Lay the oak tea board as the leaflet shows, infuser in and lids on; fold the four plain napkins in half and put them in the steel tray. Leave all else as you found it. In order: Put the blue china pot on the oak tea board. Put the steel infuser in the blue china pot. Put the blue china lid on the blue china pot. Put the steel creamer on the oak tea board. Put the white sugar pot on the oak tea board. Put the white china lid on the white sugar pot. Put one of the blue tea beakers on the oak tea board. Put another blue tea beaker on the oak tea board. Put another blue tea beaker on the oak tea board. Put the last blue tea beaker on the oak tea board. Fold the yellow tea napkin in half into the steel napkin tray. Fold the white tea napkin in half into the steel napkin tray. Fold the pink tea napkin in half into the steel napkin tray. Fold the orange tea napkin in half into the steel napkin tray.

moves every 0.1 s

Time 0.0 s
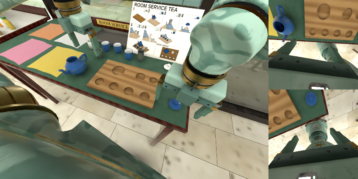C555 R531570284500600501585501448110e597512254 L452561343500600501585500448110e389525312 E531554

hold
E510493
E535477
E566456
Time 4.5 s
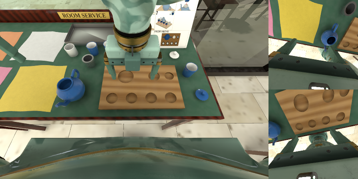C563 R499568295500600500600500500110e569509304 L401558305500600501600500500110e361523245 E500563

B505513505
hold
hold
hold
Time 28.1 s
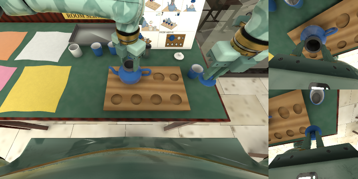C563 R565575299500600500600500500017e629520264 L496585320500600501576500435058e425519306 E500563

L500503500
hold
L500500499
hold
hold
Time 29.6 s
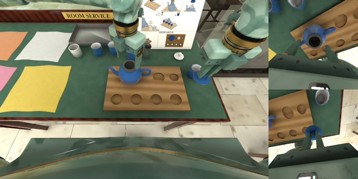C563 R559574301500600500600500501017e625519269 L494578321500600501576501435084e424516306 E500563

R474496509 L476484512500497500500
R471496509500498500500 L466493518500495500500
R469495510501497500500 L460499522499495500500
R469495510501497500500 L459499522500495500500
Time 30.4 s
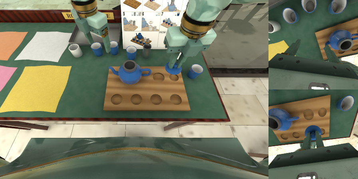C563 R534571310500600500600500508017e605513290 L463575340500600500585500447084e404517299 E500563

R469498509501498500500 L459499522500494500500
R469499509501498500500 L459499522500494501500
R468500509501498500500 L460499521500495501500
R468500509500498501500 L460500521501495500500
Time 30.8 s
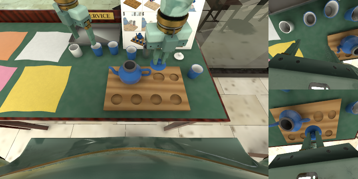C563 R520571314500600500599500511017e592512298 L445575349500600499589500454084e397519296 E500563

R469500509500498501500 L459500522501495500500
R469500509500498500500 L460499522500495500500
R469500508501498500500 L460499521500495501500
R470500508501498501500 L462502520501495501500
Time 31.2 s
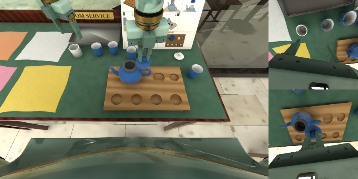C563 R507572318500600500599500514017e579512303 L428575359500600499592500461084e395521294 E500563

R472499508501498501500 L468509517501495501500
R475500507500498500500 L476517513
R479501505 L486524507500499500500
R483503504500499500500 L493528503
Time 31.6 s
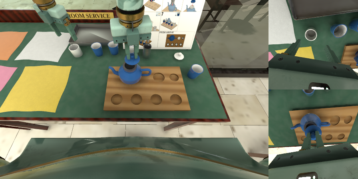C563 R497572321500600500599500516017e568512305 L419583364500600499594500465084e395526295 E500563

R490507502501499501500 L496526500
R497510501 L498521500
R500507499 L500512500
hold
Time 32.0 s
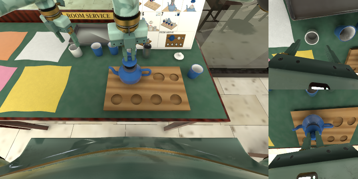C563 R495575322499600500599500517017e565515306 L418591364500600499594500465084e395531295 E500563

L500499499
hold
hold
hold
R500501500 L500503501
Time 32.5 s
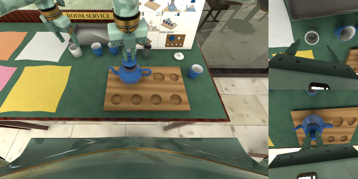C563 R495575322499600500599500517017e565515306 L418591364500600500594500465084e395531295 E500563

R500503500500500499500 L499506502
R500505499 L498509503501499501500
R500506499 L497511504
R501505499 L498512503
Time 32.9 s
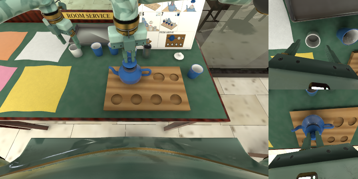C563 R495578322500600500599500517017e565516306 L417596366499600500594501466084e396533296 E500563

R501505499499500500500 L499511502
R500505499 L499510500
R500504499 L500510499
R500503499 L500509499
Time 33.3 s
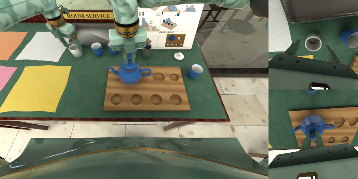C563 R495580322500600499599500517017e565517306 L417600366499600500594501466084e397536297 E500563

R500503500 L500508500
R500503500 L500507500
R500503499 L500506499
R500503499 L500505499
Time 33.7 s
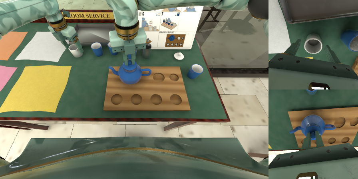C563 R495581322500600499599500517017e565518306 L417603366499600500594501466084e397538297 E500563

R500502499 L500504499
hold
hold
hold
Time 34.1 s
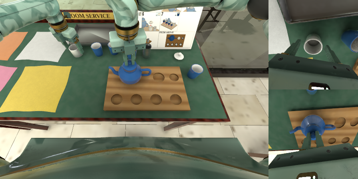C563 R495581322500600500599500517017e565518307 L417604366499600501594501466084e397538297 E500563

R501501499500500500540 L500499500500500500495
R501501499500500500540
R500501500500500500540 L500499500500500500495
R500500500500500500516
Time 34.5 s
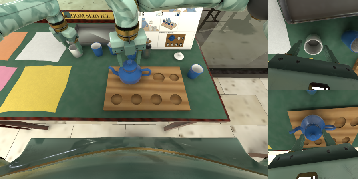C563 R495582322500600499599500517069e565518307 L417604366499600500594501466074e397538297 E500563

L500499499500500500495
hold
L500500499500500500495
hold
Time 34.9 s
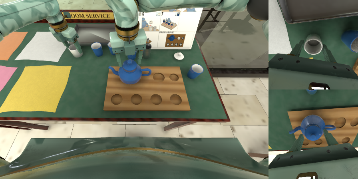C563 R495582322500600499599500517069e565518307 L417604366499600500594501466064e397538297 E500563

R500499499 L500499500500500500495
hold
L501499499500500500495
hold
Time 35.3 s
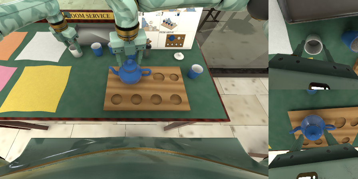C563 R495582322500600499599500517069e565518307 L417604366499600500594501466055e397538297 E500563

L500500499500500500495
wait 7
R500499499
hold
hold
hold
R500492499 L500494500
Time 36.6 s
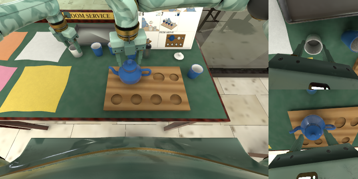C563 R495582321500600499599500517069e565518307 L417604366499600500594501466054e397538297 E500563

R500483500 L500488500
R502478502 L500482499
R504478506501501500500 L501479499
R509485515500503500500 L501477499
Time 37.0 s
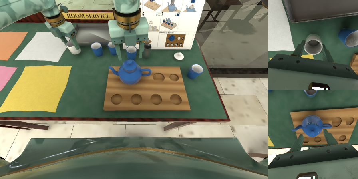C563 R496573323500600500599500516069e566513305 L417597366499600500594501466054e397535297 E500563

R513494524500505500500 L502475498
R517500529500506500500 L504476495
R518501531501506500500 L506478492500501500500
R519502531501507500500 L508482488500504499500
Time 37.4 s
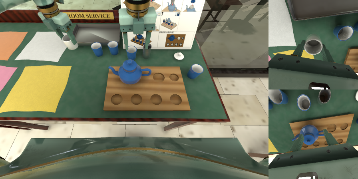C563 R503573336500600500600500507069e568513305 L419587364499600501593501464054e395531295 E500563

R518502531501507500500 L511485484500506499500
R518502531500506500500 L513488481499507500500
R518502531500506500500 L515489479499507500500e492489493
R518502531501506500500 L516490479499507500500
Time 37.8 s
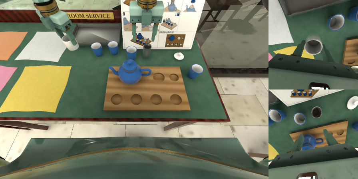C563 R511574350500600499600500497069e568515305 L424582356499600501589501455054e390527292 E500563

R517504530501506500500 L516491479500507499500
R514509525501505499500 L514492481500507499500
R510515519501503499500 L512493483499506500500
R506519512501502500500 L511493484499505500500
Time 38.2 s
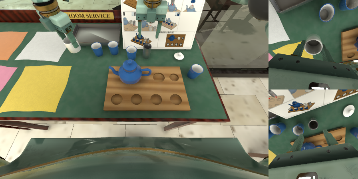C563 R517579360500600500600500491069e566518306 L430579348500600500585500447054e387524289 E500563

R503521507 L511494486500504500500
R501520504 L509494488500504499500
R500517503 L507495490499503499500
R500509502 L504497494499502500500
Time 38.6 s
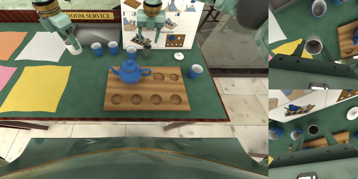C563 R517587362500600500600500491069e565524307 L433577344501600500582500443054e386523288 E500563

hold
hold
R500499499 L500499499
R500500499
R501505499
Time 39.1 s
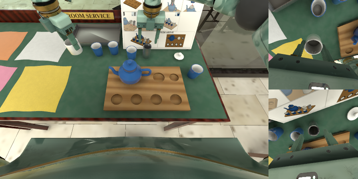C563 R517587362500600500600500491069e565524308 L434577343500600500582500442054e386523288 E500563

R501510499
R501515499
R501518499
R501518499
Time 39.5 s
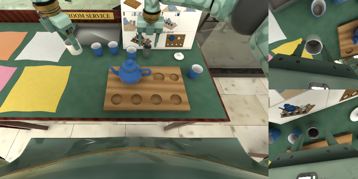C563 R517593362500600500600500490069e565528308 L434577343500600500582500442054e386523288 E500563

R500516500500499500500
R500514499
R500511499
R500506499
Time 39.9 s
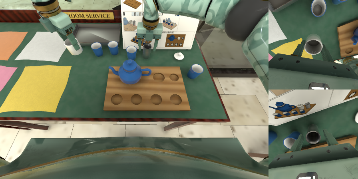C563 R517600362500600500600500491069e564531308 L434577343500600500582500442054e386523288 E500563

hold
hold
R500499500
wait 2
R500499499500500500495
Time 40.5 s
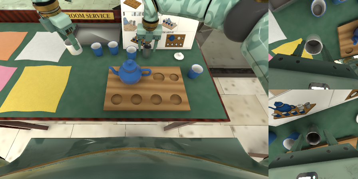C563 R517600362500600500600500491069e564532308 L433577343500600500582500442054e386523288 E500563

hold
R501499499500500500495
hold
R500500500500500500495
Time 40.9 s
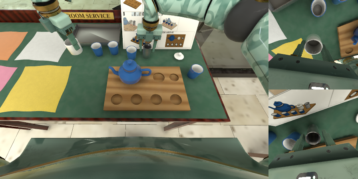C563 R518600362500600500600500491059e564532308 L434577343500600500582500442054e386523288 E500563

hold
R500500499500500500495
R500499499
R500499499500500500495 L500499499
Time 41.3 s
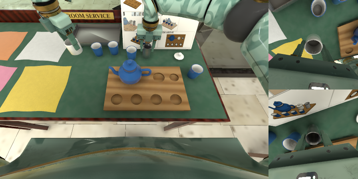C563 R517600362500600500600500491049e564532308 L434577343500600500582500442054e386523288 E500563

hold
R500499500500500500495
hold
hold
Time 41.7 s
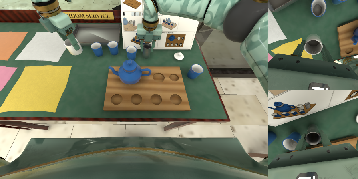C563 R517600362500600500600500491045e564532308 L433577343500600500582500442054e386523288 E500563

hold
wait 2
R500491499
R501482499
R502475498
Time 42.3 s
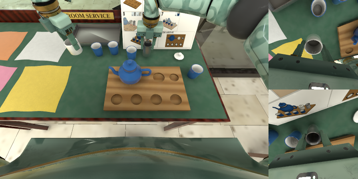C563 R518596362500600500600500491045e564530308 L433577343500600500582500442054e386523288 E500563

R504473495
R510478489
R517485482e530491495
R523493476500501500500
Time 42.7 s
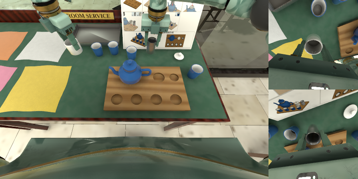C563 R523588356500600501600500491045e572524307 L433578343500600500582500442054e386523288 E500563

R526497473
R527499472
R527499471
R527500471
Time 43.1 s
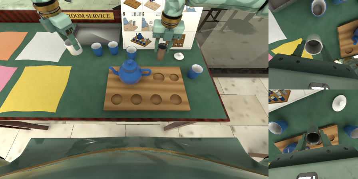C563 R534588345500600501600500491045e589522302 L433578343500600500582500442054e386523288 E500563

R527500471
R527499471
R527499472
R526500473
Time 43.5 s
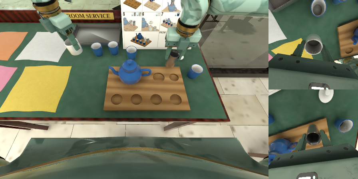C563 R545588333500600501600500491045e603521294 L433578343500600500582500442054e386523288 E500563

R523502474
R516506477
R508510481
R502513485
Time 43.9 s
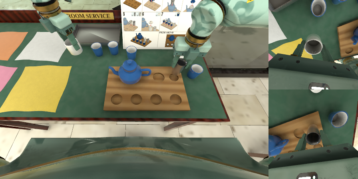C563 R551591324500600501600500491045e612523288 L433578343500600500582500442054e386523288 E500563

R500512488
R499507492
R499502497500500501500
hold
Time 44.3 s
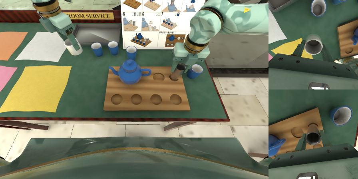C563 R550594322500600500600500491045e613525287 L433578343500600500582500442054e386523288 E500563

hold
R500501499
R499503498
R499504498
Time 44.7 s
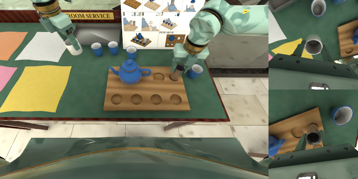C563 R550595321500600500600500491045e613525287 L433578343500600500582500442054e386523288 E500563

R500505499
R500505500
R500505500
R500505499
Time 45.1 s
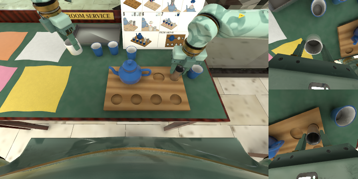C563 R550597321500600500600500491045e612526287 L433578343500600500582500442054e386523288 E500563

R500504499
R500503499
R500503499
hold
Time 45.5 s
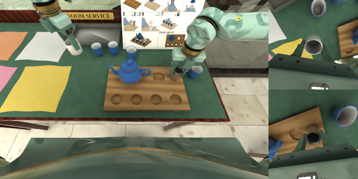C563 R550599321500600501600500491045e612527288 L433578343500600500582500442054e386523288 E500563

hold
R500501499500500500519
hold
hold
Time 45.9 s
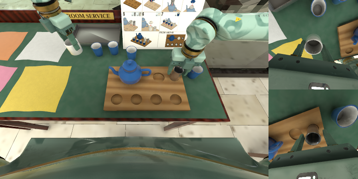C563 R550599321500600500600500491064e612527288 L433578343500600500582500442054e386523288 E500563

hold
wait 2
R500495500 L509497498501501500500
R500489500 L519494497501502500500
R501485499 L529491496500504500500
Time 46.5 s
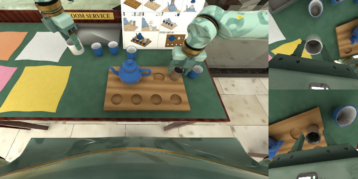C563 R550597321500600501600500491064e613526287 L437577343500600501581500441054e388522289 E500563

R501483499 L534489495500505500500
R500481500 L538489494500505500500
R500479501 L540488494500505500500
R501479503 L541488494500505500500
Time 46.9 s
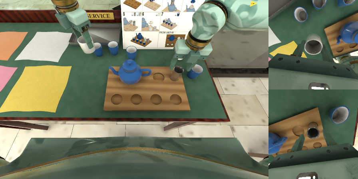C563 R550589321500600501600500491064e613522286 L453572340500600500576500435054e396518295 E500563

R503481506 L541488494500505499500
R504485509500502500500 L541487493500505499500
R505489513500504500500 L541487494501506500500
R507493517500505500500 L541489493501506500500
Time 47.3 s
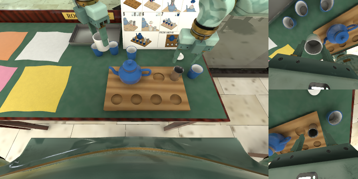C563 R552583325500600501599500488064e612519286 L470567338500600500571500429054e408514300 E500563

R508496520500505500500 L541491493500505500500
R509499522500506500500 L541493492500505499500
R510500523500506500500 L541496491500505499500
R510501523500506499500 L541499490500505500500
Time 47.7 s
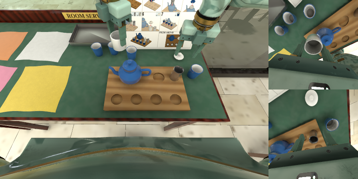C563 R556582335499600500598501480064e611519288 L488565334500600500565500424054e421511304 E500563

R509500523500505499500 L541500490501505500500
R509500523501505500500 L541501489501505500500
R509500523501505500500 L541502489500505499500
R509500523500506500500 L542503489500505499500
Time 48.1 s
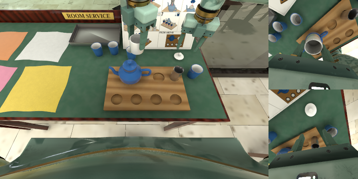C563 R560582345500600500596500472064e607520291 L506565329500600500559500420054e437511306 E500563

R509500523500506500500 L541503489500505500500
R509503521501506500500 L541502489501505500500
R508506518501505500500 L540503489501505499500
R506509515501504500500 L536507489500505499500
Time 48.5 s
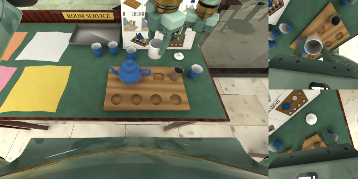C563 R564584354499600499593500464064e603521294 L523567325500600501553501415054e453512305 E500563

R504512513501503499500 L529514491500504500500
R503515509500503499500 L519523494500503500500
R502516506 L510531495
R500517504500502500500 L503537496
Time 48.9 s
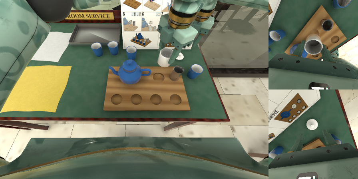C563 R565590358500600499592500460064e600525296 L532577322500600500549500413054e462519304 E500563

R499517503 L500538498
R500516502501501500500 L499535499
R501514501501501500500 L499531499
R501512501 L499525499
